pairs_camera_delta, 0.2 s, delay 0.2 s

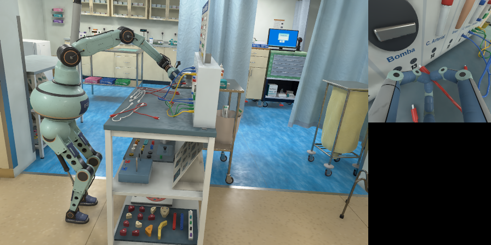R -12 -272 1925, 57 69 -45, -82 42 -39, 2, tips 0 -7 129, 9 3 133, -9 3 133. Base. Camera 1336, 7 -94 -33

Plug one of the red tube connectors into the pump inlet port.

position x=+24 y=+11 z=+6 rotation rx=-1.3 ry=-1.1 rz=-0.2 grip=-2 thumb thumb_x=+0 thumb_y=+4 thumb_z=-2 index index_x=-14 index_y=-6 index_z=-11 middle middle_x=+14 middle_y=-6 middle_z=-11
